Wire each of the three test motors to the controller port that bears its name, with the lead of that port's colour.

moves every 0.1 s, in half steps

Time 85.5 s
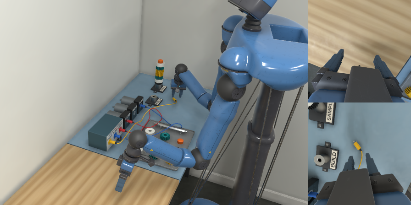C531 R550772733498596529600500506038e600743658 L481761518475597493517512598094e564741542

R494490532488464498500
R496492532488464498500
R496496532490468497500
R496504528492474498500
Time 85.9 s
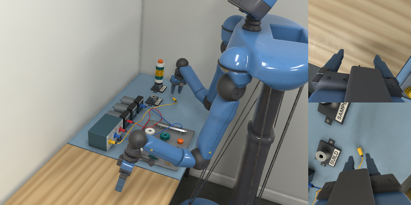C531 R549770739493598520596500530038e595741667 L481761518475597493517512598094e564741542

R497512522494480498500
R498510512496490499500
hold
hold
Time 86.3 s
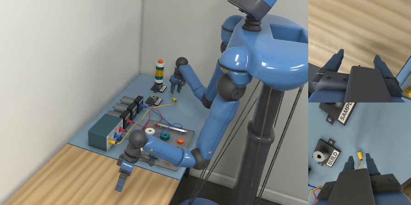C531 R548772743492599515591501541038e593741670 L481761518475597493517512598094e564741542

hold
hold
R504520493501494498500
R506542487501488498500
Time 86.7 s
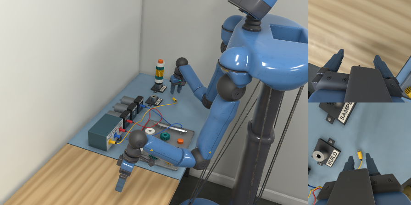C531 R549774743493599516591500542038e594741669 L481761518475597493517512598094e564741542

R504550489500490500500
R502546492500494500500
R503538497502496501500
R501528498
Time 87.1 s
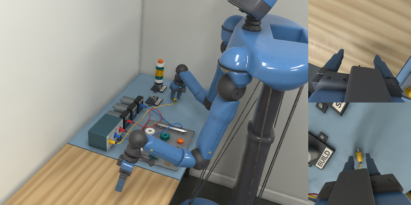C531 R549784741492598516588500547038e596742666 L481761518475597493517512598094e564741542

R501514498500500500500
R500504500
hold
hold
R500498500500500500462
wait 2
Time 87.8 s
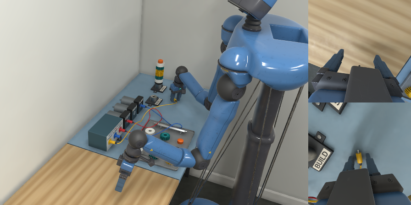C531 R549786741492598516588500548038e597742665 L481761518475597493517512598094e564741542

hold
hold
hold
hold
hold
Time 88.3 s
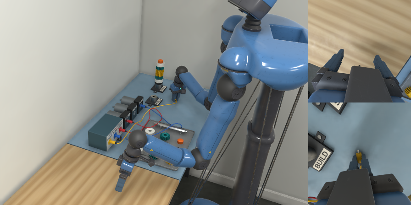C531 R549786741492598516588500548015e597742665 L481761518475597493517512598094e564741542

R499474496
R495446490500498500500
R482426478503490503500
R468416463507482504500
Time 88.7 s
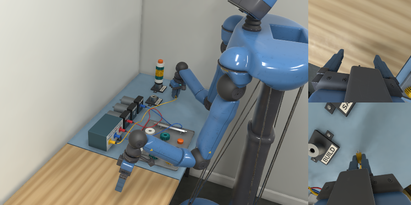C531 R548776738490598517586500550015e596742665 L481761518475597493517512598094e564741542

R453420448508478507500
R441432440508478509500
R433448431506478506500
R429462426503478505500
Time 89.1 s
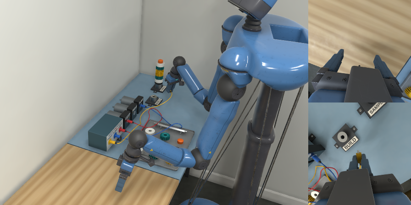C531 R535761725483596521577500564015e595742663 L481761518475597493517512598094e564741542

R425476423499478504500
R424484422497476501500
R423492418498476501500
R423496418498478501500
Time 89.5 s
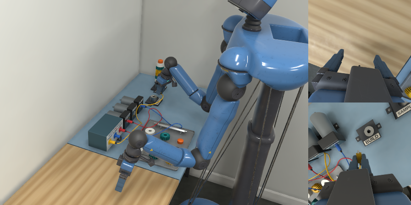C531 R519757708479596517565501576015e590741662 L481761518475597493517512598094e564741542

R425498418498478501500
R427500417498478501500
R428502415499476502500
R434508415498476499500
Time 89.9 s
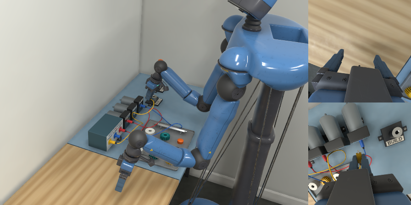C531 R503757689476596513551502586015e583740660 L481761518475597493517512598094e564741542

R455528423497478495500
R474550435498480493500
R489566461497484491500
R496570484497490491500
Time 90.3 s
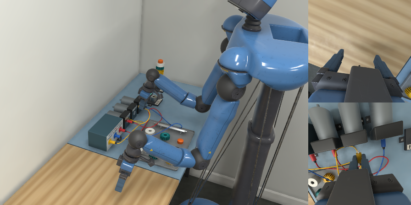C531 R496766676480598508538500593015e580740658 L481761518475597493517512598094e564741542

R499560498498496493500
R499544502499500496500
R499522502499500498500
R500506500
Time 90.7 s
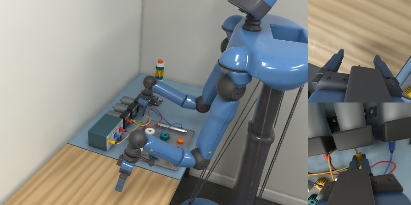C531 R495776675484598506536500593015e581740658 L481761518475597493517512598094e564741542

hold
hold
hold
R492500504
R483500507
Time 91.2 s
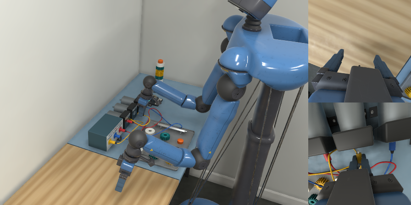C531 R495776676483598506536500593015e580740658 L481761518475597493517512598094e564741542

R479500508
R479500508
R481500509
R478498510502500501500
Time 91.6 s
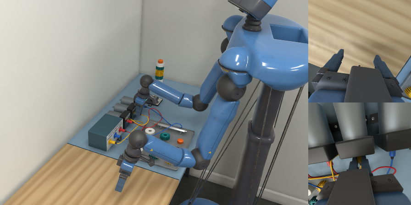C531 R491776677484599506536500593015e576738659 L482761518475597493517512598094e564741542

R473498513
R471500514
R471500512
hold
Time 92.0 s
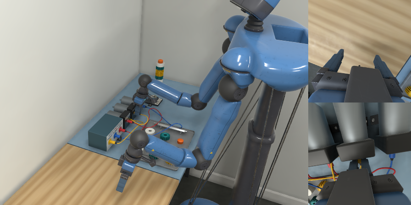C531 R490776677486599506535500594015e573737659 L483760518475597493517512598094e564741542

hold
R489500507
R502500501
R504500499
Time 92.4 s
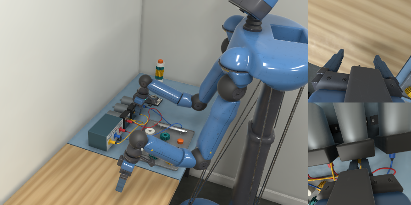C531 R490776677485599506536500593015e575738659 L481761518475597493517512598094e564741542

hold
hold
hold
R500498500500500500523
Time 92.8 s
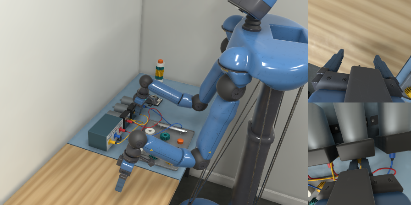C531 R490777677484598506536500593015e576738659 L481761518475597493517512598094e564741542

R500498500
hold
hold
hold
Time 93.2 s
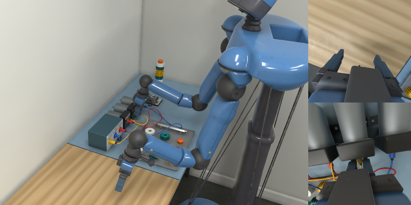C531 R490776677484598506536500593029e576738659 L481761518475597493517512598094e564741542

hold
hold
hold
R507476498500500500512
R516448495501500504500
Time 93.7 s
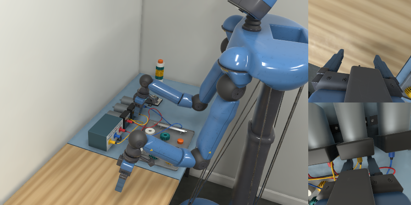C531 R491774677484598506536500593050e576738659 L481761518475597493517512598094e564741542

R531424489502500513500
R541416483504500522500
R541428483504500522500
R534450485504500516500
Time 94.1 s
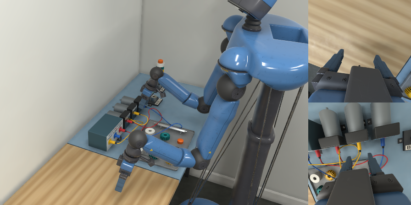C531 R498758674470595509535502593050e585741657 L481761518475597493517512598094e564741542

R519474493
hold
R498502501500500500500
hold
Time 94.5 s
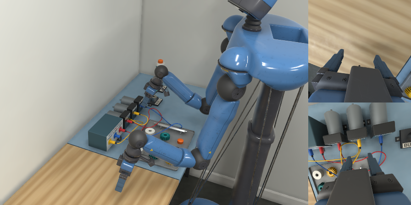C531 R501755673468594510535503593050e587741656 L481761518475597493517512598094e564741542

hold
R502498499
hold
hold
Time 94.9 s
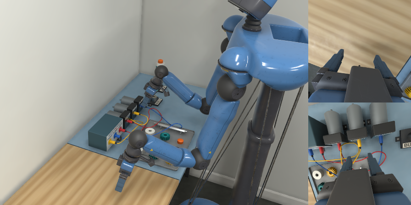C531 R501755673467594510535503594050e587741656 L481761518475597493517512598094e564741542

hold
hold
hold
hold
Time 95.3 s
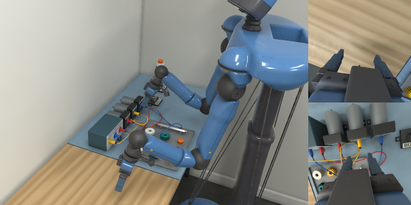C531 R501755673467594510535503594050e587741656 L481761518475597493517512598094e564741542

hold
hold
hold
hold
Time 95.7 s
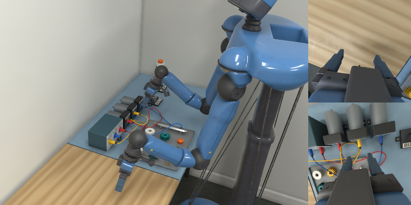C531 R501755673467594510535503594050e587741656 L481761518475597493517512598094e564741542

done
